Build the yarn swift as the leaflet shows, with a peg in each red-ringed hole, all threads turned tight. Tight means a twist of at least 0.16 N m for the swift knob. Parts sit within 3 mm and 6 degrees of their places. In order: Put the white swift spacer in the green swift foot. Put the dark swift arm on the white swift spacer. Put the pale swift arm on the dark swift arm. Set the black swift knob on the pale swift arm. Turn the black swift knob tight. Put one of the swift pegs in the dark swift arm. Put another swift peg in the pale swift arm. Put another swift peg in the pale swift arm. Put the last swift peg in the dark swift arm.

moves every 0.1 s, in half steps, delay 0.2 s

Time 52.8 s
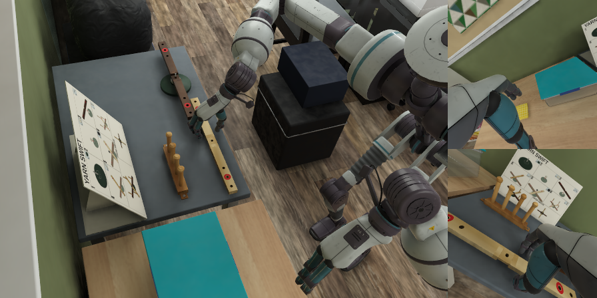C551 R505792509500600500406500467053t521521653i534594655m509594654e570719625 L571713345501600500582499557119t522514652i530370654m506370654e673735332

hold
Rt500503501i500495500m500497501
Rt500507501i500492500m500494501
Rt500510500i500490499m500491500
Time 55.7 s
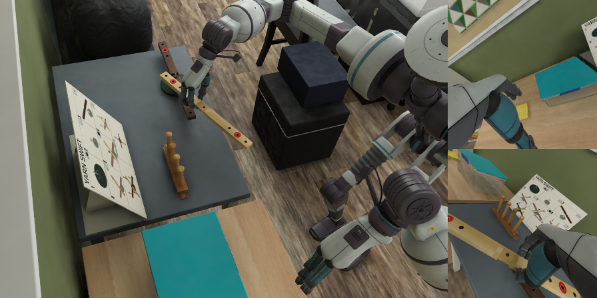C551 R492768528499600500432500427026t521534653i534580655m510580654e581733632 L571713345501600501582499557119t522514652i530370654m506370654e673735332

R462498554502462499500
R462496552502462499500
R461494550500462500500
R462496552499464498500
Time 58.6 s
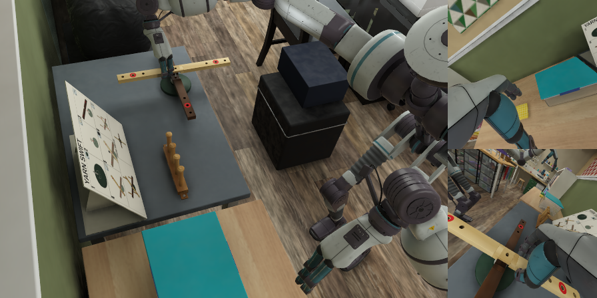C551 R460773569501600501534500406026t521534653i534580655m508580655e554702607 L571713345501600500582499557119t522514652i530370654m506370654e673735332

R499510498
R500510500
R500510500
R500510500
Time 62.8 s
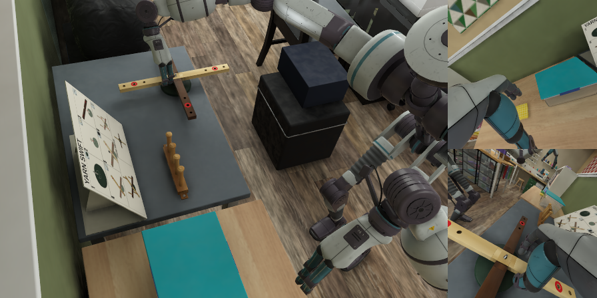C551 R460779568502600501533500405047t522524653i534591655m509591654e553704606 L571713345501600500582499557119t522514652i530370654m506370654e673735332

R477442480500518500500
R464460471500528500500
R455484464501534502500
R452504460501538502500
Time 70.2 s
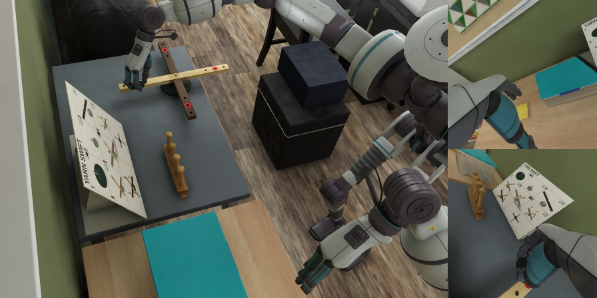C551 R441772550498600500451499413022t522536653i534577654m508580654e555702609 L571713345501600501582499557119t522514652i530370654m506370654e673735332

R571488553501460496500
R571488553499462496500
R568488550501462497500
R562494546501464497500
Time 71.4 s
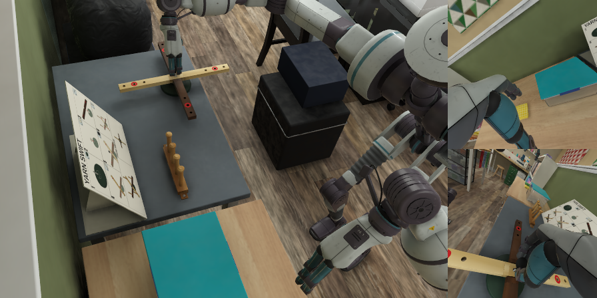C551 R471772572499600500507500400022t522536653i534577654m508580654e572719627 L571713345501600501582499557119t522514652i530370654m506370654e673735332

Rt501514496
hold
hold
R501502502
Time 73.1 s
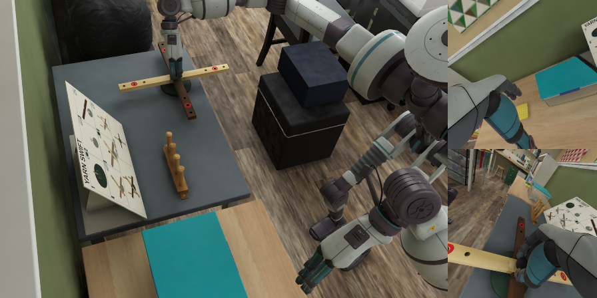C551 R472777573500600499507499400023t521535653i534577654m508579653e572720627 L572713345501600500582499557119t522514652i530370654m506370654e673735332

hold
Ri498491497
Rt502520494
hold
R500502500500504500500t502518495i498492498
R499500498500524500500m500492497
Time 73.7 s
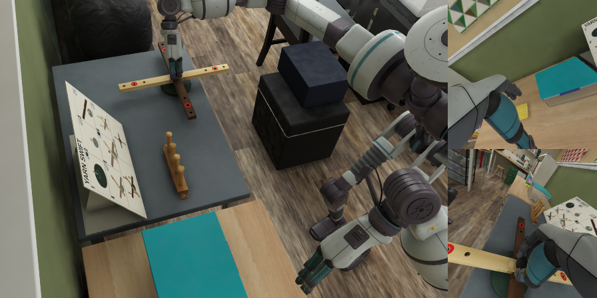C551 R472777573500600500507500400022t522536653i534577654m509579654e572720627 L571713345501600500582499557119t522514652i530370654m506370654e673735332

R499500498500550500500t502521494i498491497m500490497
R499502496500572500500t502524493i498489496m500489496
R499502496501586502500t502525492
R499502496501590502500m499489496e564570531
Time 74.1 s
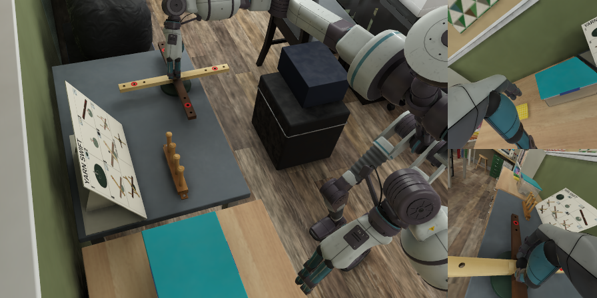C551 R472777573501600500484500401022t522536653i534577655m509579654e576726630 L571713345501600501582499557119t522514652i530370654m506370654e673735332

R497500497499588503500
R497500497499584503500
R497500497499584504500
R497500497501584504500e519540500
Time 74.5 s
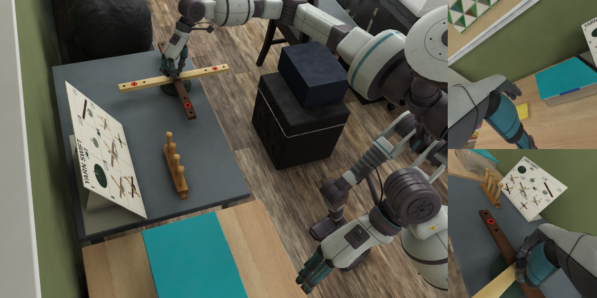C551 R472777573501600500429501430022t521535653i533576654m508579653e588740636 L572713345501600501582499557119t522514652i530370654m506370654e673735332

R497500497501584504500e503544491
R495500497501586502500
R495500497501588502500
R495500497503590501500
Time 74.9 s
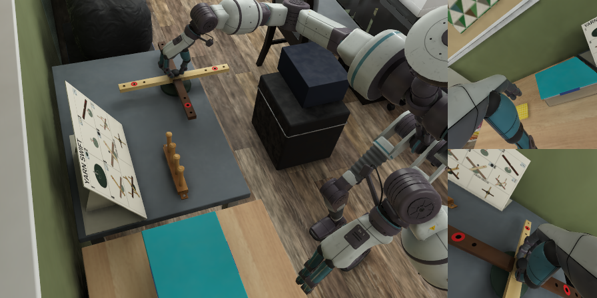C551 R472777573501600499402501482022t521535653i533576654m508579654e592748636 L572713345501600500582499557119t522514652i530370654m506370654e673735332

R496500499503594501500
R496500499503596501500
R494498502504598501500
R495498504504602499500
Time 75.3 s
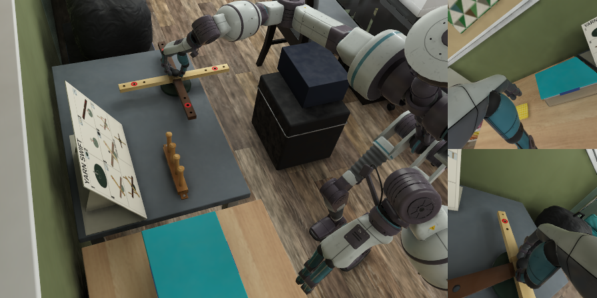C551 R471778573500600498411501546022t520536653i533576654m508579654e586741634 L572713345501600500582499557119t522514652i530370654m506370654e673735332

R495498504504606499500
R495498506504610499500t505525492e409360415
R498498507504612499500
R497498505504616499500
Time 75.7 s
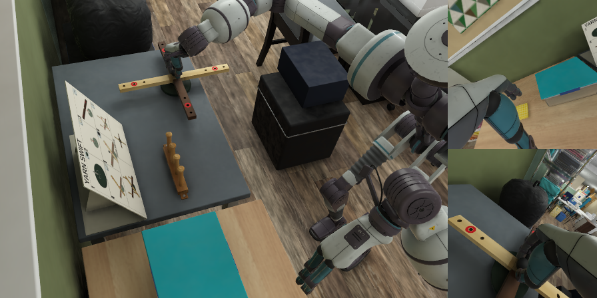C551 R471778573500600498464502593022t520535653i533576654m508579654e570717625 L572713345501600500582499557119t522514652i530370654m506370654e673735332

R497498505503608497500e434432407
R499498504503590497500e447438416
R500498506503568497500e464442432
R500496506502548499500e476454449
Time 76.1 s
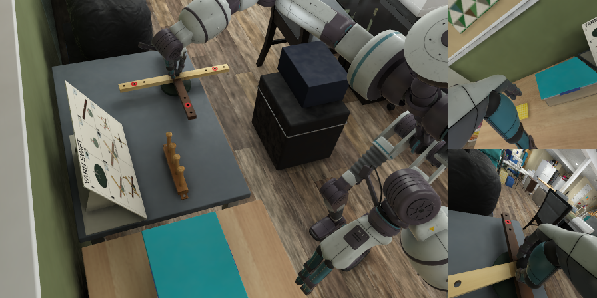C551 R471778573499600499539501592022t520535653i533576654m508579654e555699607 L571713345501600500582499557119t522514652i530370654m506370654e673735332

R499496504502530499500
hold
Rt506525492
hold
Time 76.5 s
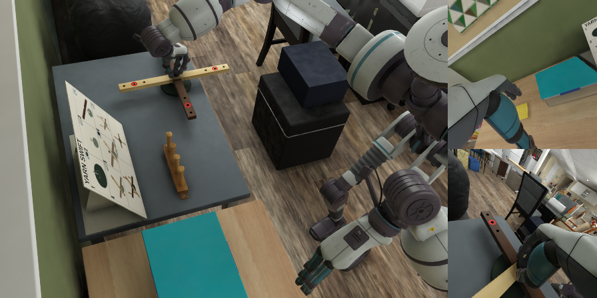C551 R471778573500600500565501576022t520536653i533576654m508579654e550690597 L571713345501600501582499557119t522514652i530370654m506370654e673735332

hold
R500500500500500500500
hold
hold
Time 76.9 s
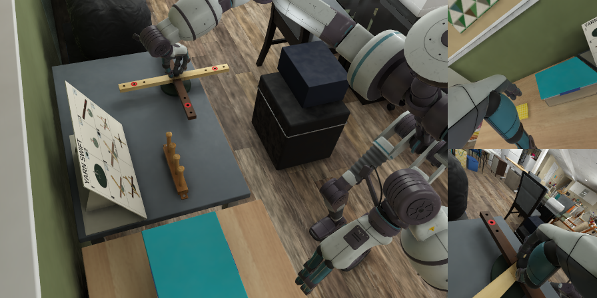C551 R471778573500600500565500576022t520536653i533576654m508579654e550690597 L571713345501600501582499557119t522514652i530370654m506370654e673735332

hold
R500500500500500500500
hold
hold
hold
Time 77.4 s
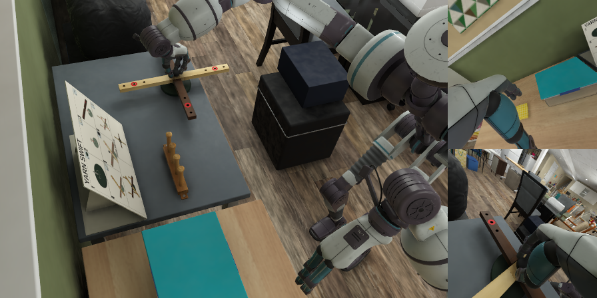C551 R471778573499600499565501576022t521536652i533576654m508579654e550690597 L571713345501600501582499557119t522514652i530370654m506370654e673735332

R499498504t503518495i499493498m500492497
R498498507501498497500t501505499i500498499m500497499e497488490
R498498507501494497500t500499500i500501500m500501500e498480488
R497498505502486499500e504476492
R499498504500464500500t501500500i500501500m500501500e513464500
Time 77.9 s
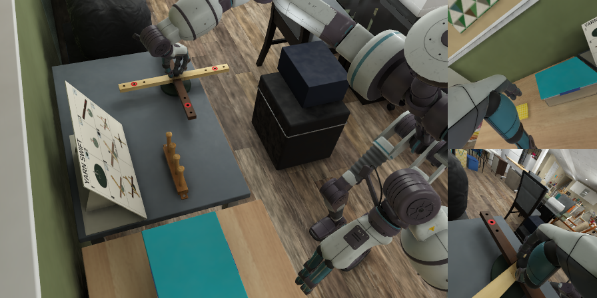C551 R471778573500600499565501576023t521535653i534576654m508579654e550690597 L571713345501600501582499557119t522514652i530370654m506370654e673735332

R499498503500442500500i500502500
R500498500500418500500t501499500i500504500m500503500
R502500499500404500500t500498499i500504500m500504500
R503500497500410500500t499498499m500503500
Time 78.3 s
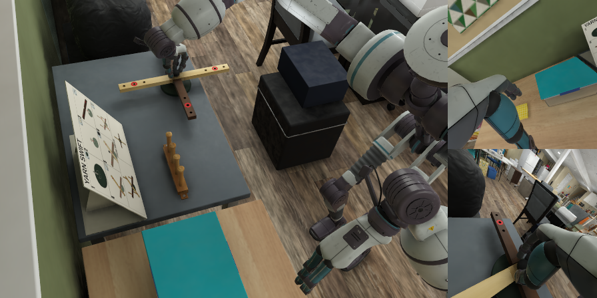C551 R470777573500600500545500589028t521532653i534578654m508581654e552683597 L571713345501600501582499557119t522514652i530370654m506370654e673735332

R504500499500426500500m500501500
R502502499500438500500e544528560
R499502498500442500500
R501502497500442500500t499501500e543510545
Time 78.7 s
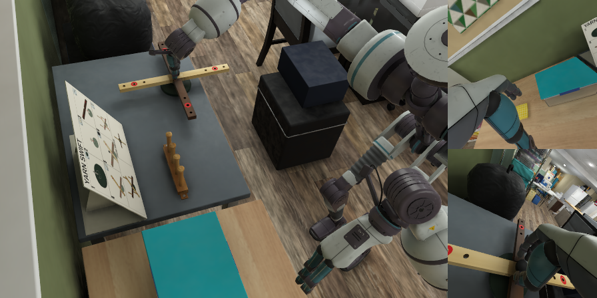C551 R471777573501600500486500599034t522529652i534582654m508585654e562686610 L572713345501600501582499557119t522514652i530370654m506370654e673735332

R501502497498444501500e542474529
R502498499498444501500t499501500e541436510
R503498501498444501500e541426504
R503498501500434500500t500502500
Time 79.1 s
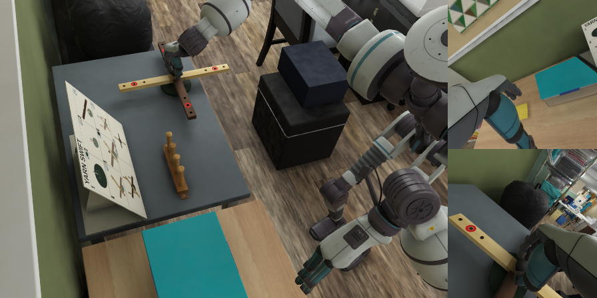C551 R470778573501600500447500585034t521529652i534582654m508585654e570687619 L571713345501600501582499557119t522514652i530370654m506370654e673735332

R503500501498418501500t500501500e558456524
R503500503497410499500
R503498503497420499500
R503498501498430501500i500502500
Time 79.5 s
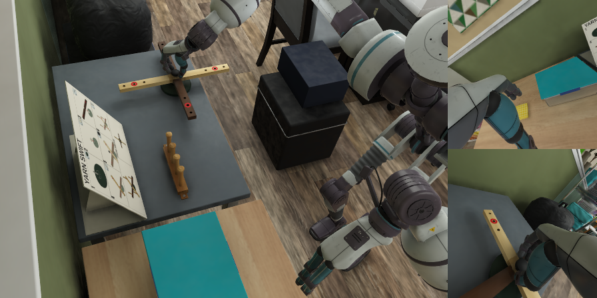C551 R470778572501600501414500551033t521530652i534582654m508585654e579675621 L571714345501600501582499557119t522514652i530370654m506370654e673735332

R502502499496436499500i500503500m501501500
R500500500496440499500
R499498503498446501500
R501500502498450501500
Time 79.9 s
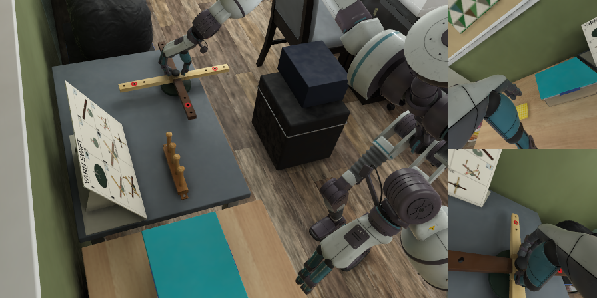C551 R471778573501600501400501501034t521530652i534584654m508585654e586671624 L571713345501600501582499557119t522514652i530370654m506370654e673735332

R501500502498450501500t500500501
R499500503497450499500
R499502503499446498500
R500502500499442498500
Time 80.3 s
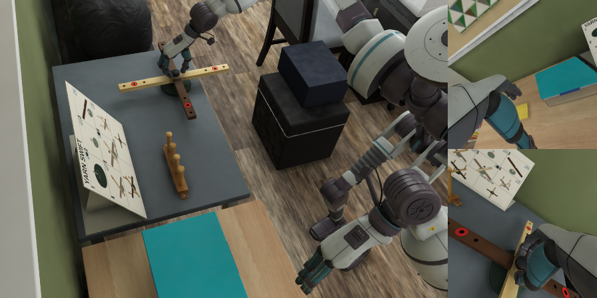C551 R471777573500600501407500464035t521530653i534585654m509586654e589677629 L571713345501600501582499557119t522514652i530370654m506370654e673735332

R499502498499440498500
R499500498499438498500
R500502500499428496500
R501500502499416496500
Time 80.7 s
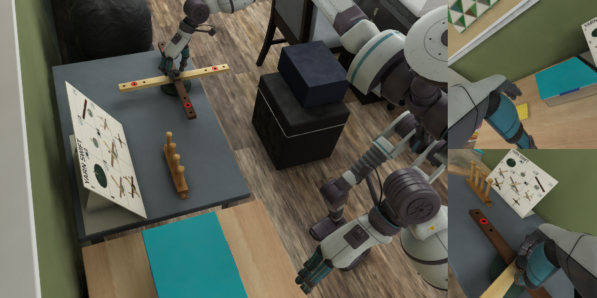C551 R471777573500600501428500430035t521530653i534585654m509586654e589694635 L571713345501600501582499557119t522514652i530370654m506370654e673735332

R501502502499406496500
R498502501501398497500
R498502501501392497500
R499502503503390495500
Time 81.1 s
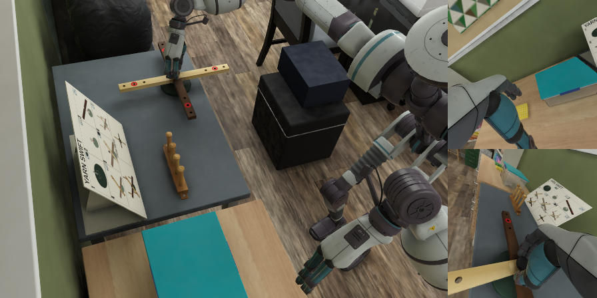C551 R471777573499600499478499402035t521530653i534585654m509586654e580710632 L572713345501600500582499557119t522514652i530370654m506370654e673735332

R501502502505400494500
R500500500505430494500
R500498500505460496500e464520457
R503498503505476496500
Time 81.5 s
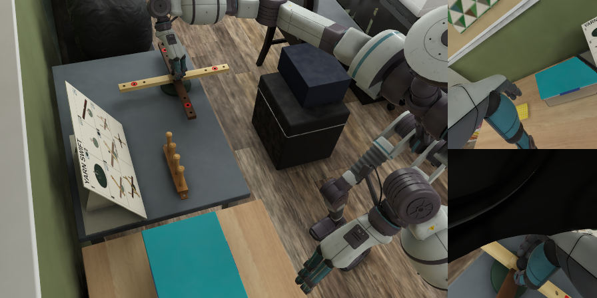C551 R471777573499600498551499414035t521530653i534585654m509586654e562731617 L571713345501600500582499557119t522514652i530370654m506370654e673735332

R503500503504480499500
R501502502504478499500e482494483
R498502501504478499500e488478487
R498500501502478499500e486466490
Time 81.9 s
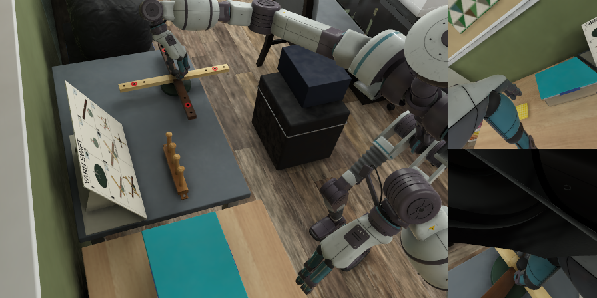C551 R472777573500600499569499428035t521530653i534585654m509586654e556734610 L572713345501600500582499557119t522514652i530370654m506370654e673735332

R501500502502478499500e489464491
R501500504500480500500e489464493
R501500502500480500500e491466492
R501502502500478500500e489464491
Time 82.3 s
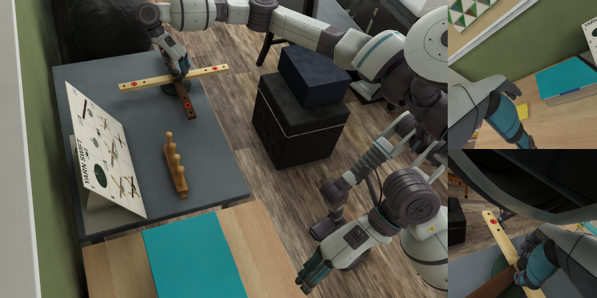C551 R471777573500600500580500440035t521530653i534585654m509586654e554729608 L571713345501600500582499557119t522514652i530370654m506370654e673735332

R500500500499476498500e490462486
R501500502501474497500e489460485
R500500500502474499500e491462486
R500502500500476500500e490466486
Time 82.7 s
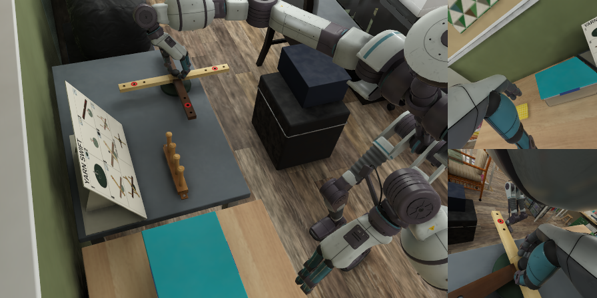C551 R471777574500600499589500454035t521530653i534585654m509586654e552721606 L571713345501600500582499557119t522514652i530370654m506370654e673735332

R500500500500476500500e491466486 Le502500499
R501500502500476500500e491470486 Le500504500
R500500500502474499500e493474483
R500500500502470499500e493472483
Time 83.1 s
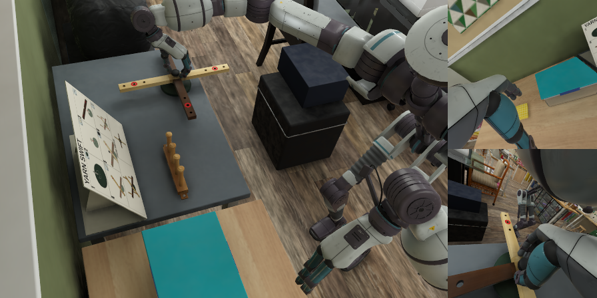C551 R471777574500600499595500470035t521530653i534585654m509586654e550714603 L571713345501600500582499557119t522514652i530370654m506370654e673734332

R498500501500464500500e490470482
R498498501500468500500
Re495486491
hold
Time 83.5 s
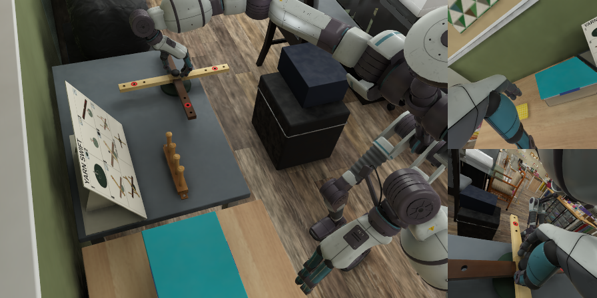C551 R471777574500600500600500491035t521530653i534585654m509586654e548708600 L571713345501600501582499557119t522514652i530370654m506370654e672735332

hold
hold
Rt500504500i500498500m500497500
Rt500506500i500494500m500493500
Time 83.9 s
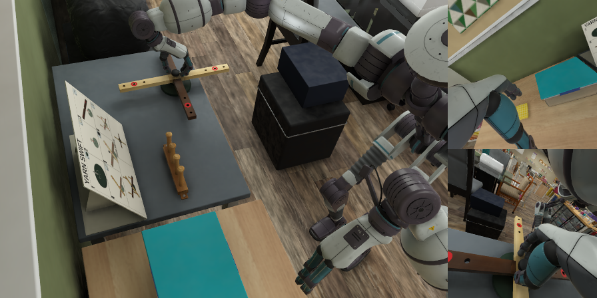C551 R471777574500600500600500499035t521530653i534585654m509586654e548706599 L571713345501600500582499557119t522514652i530370654m506370654e673735332

R500500500500502500500i500491500m500495500
R500500500500504500500t500505500i500496500m500501500
R500502500500510500500t500500499i500496501m500501500
R500502500500518500500t501510497i499498499m500494498
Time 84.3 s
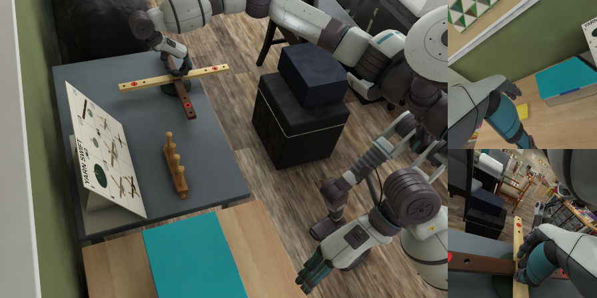C551 R471777574500600500600500498026t521534654i534578654m509582655e548707599 L571713345501600500582499557119t522514652i530370654m506370654e673735332

R502500499500538500500t502518495i499493498m499488497e507518515
R503500501500560500500t502519495i499494497m499489496
R503502501501586502500t501518495m499488496
R502500499501606502500t501520494i499495498m500487495e549520564
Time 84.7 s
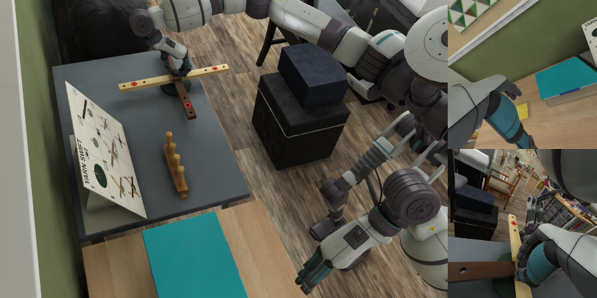C551 R471777574500600500598500478021t522537653i533574654m509582655e548708600 L571713345501600501582499557119t522514652i530370654m506370654e673735332

R501502497499616503500t501522493i499494498m500485494
R499502498499618503500t501523493i499493498m499483494
R499502498497616503500t500523492
R497502499497614503500m499483494
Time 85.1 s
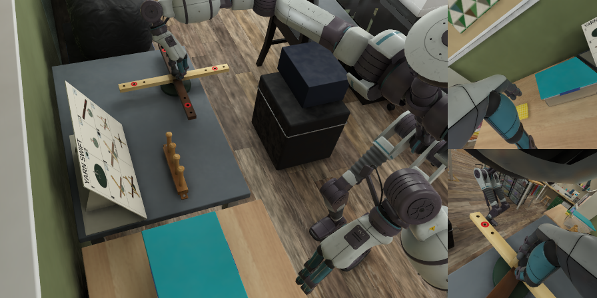C551 R472777573501600502557501418019t523539653i533574653m509583655e557713612 L572713345501600501582499557119t522514652i530370654m506370654e673735332

R496502499497608505500i498492497
R496504499499602504500
R494502500499596504500t497521493e583544552
R492502500499588504500
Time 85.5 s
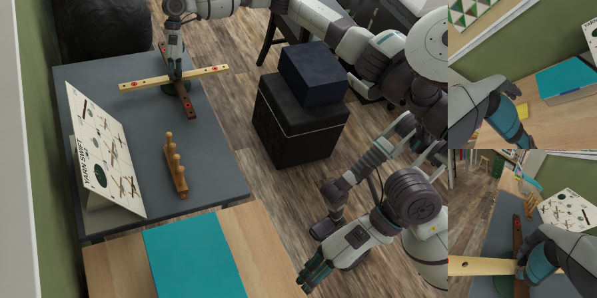C551 R472777573502600501483501401019t525540653i534575653m509583655e576722629 L572713345501600501582499557119t522514652i530370654m506370654e673735332

R492502502499582504500
R492502502499580504500
R493502504501578504500e534512517
R494502506501576504500t496523492
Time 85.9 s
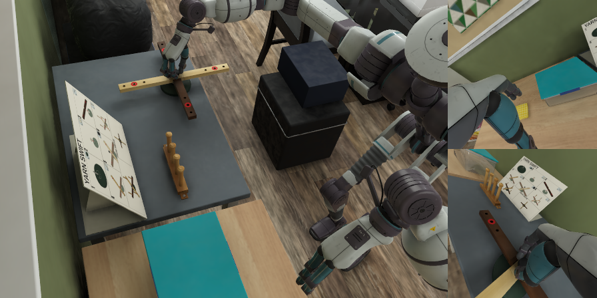C551 R472777572502600500429501430019t525539653i533574653m509582655e589728638 L572713345501600501582499557119t522514652i530370654m506370654e673735332

R494502506501576502500
R495502506501580502500
R496502508503582501500e486492494
R496500508504586501500t495522492
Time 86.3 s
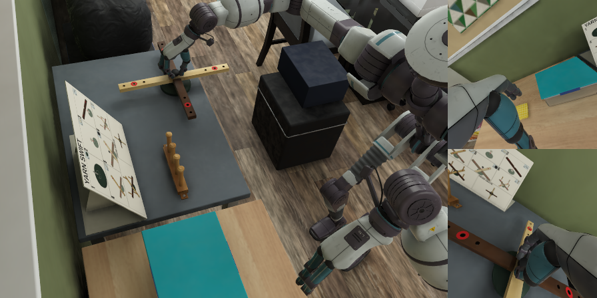C551 R471777572501600499403501477019t525539653i533574653m509582655e594729640 L572713345501600501582499557119t522514652i530370654m506370654e673735332

R496500508504592501500
R497500509504598501500
R499500511504608501500
R501500510504614499500
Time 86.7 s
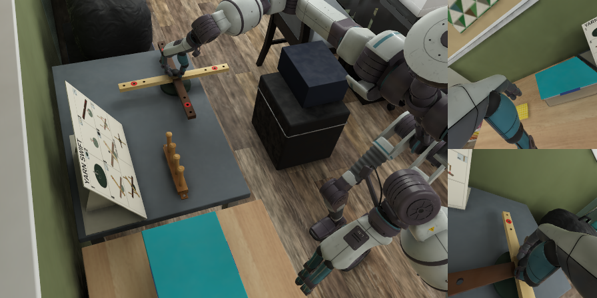C551 R471777572500600498408501538019t524539653i533574653m509582655e587726637 L571713345501600501582499557119t522514652i530370654m506370654e672735332

R500500508504618499500
R502500508506618498500e406464420 Le500498500
R504498507505618496500t495523492i499494498e411460416
R506498505505612496500e425456421 Le502496499
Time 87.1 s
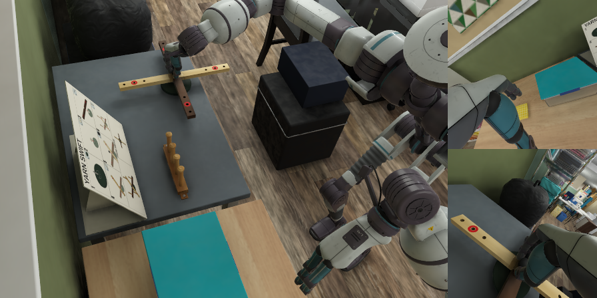C551 R470778573499600498463502593019t523538653i533573653m509582655e571720626 L571713345501600500582499557119t522514652i530370654m506370654e672735332

R505500503503588497500e445456435 Le502498499
R507498502503564497500e464454452
R507496502502546499500e477462467
R508496500502534499500
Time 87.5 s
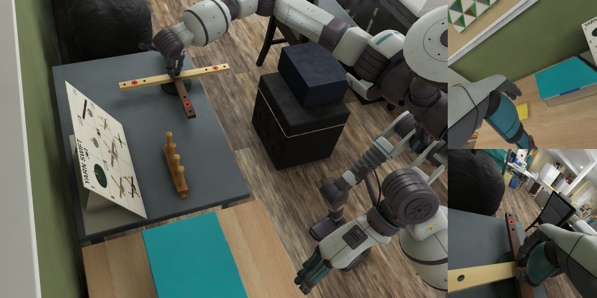C551 R470778574499600499532501595019t521538653i533573653m509582655e556712611 L571714345501600500582499557119t522514652i530370654m506370654e673734332

R506496500501520497500
R506498498
hold
R506496498500500500500
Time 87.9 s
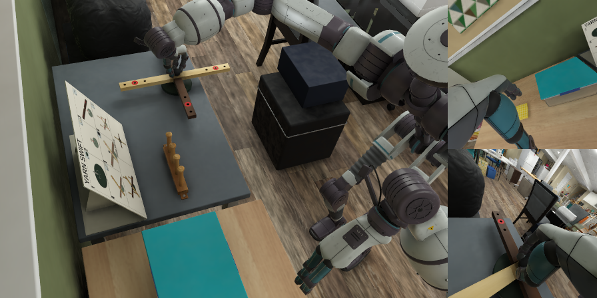C551 R470778574500600500551500586019t521538653i533573653m509582655e553707606 L571713345501600500582499557119t522514652i530370654m506370654e673735332

hold
hold
R502498499
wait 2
Rt499523492i499496499m500483493
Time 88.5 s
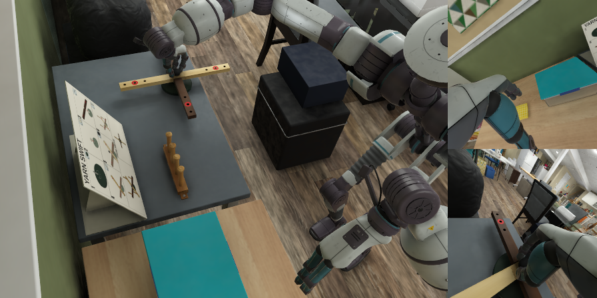C551 R470778574500600500551500586019t520538653i533572653m509583655e552707605 L571713345501600500582499557119t522514652i530370654m506370654e673735332

R500498500500500500500
hold
hold
R502500499
Rt499516495i500497499m499487495
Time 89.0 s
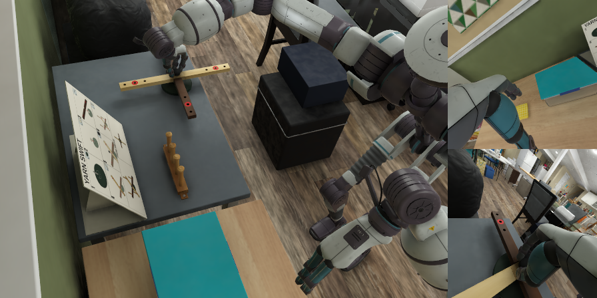C551 R470778574501600500552499586019t520538653i533572653m510583655e552707605 L571713345501600500582499557119t522514652i530370654m506370654e673735332

R504498499t500505499i500499500m500496499
R506498498498496501500t500499500i500501500m500501500
R506498498498490501500
R504498499500482500500t499500500i499501500m500501500
R503500497500462500500t499500500m500501500e518518526
R503500495500438500500t498498500i500503500m500503500
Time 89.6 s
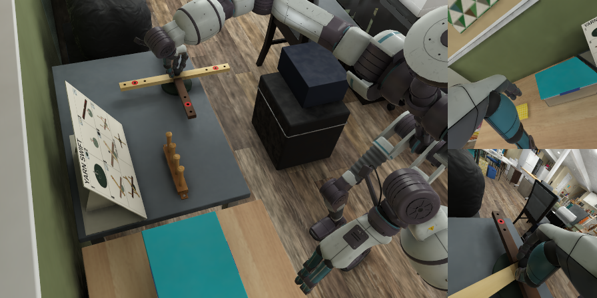C551 R470778574500600500549500587023t521536653i533574653m510584655e553707606 L571713345501600500582499557119t522514652i530370654m506370654e673735332

R503500497499412498500t499495500i500508500m500505500
R501498497498392501500t500494499i500510500m499503499
R501500497498384501500t501497500i500508501m499500500
R501500497498382501500i501503501m500497500
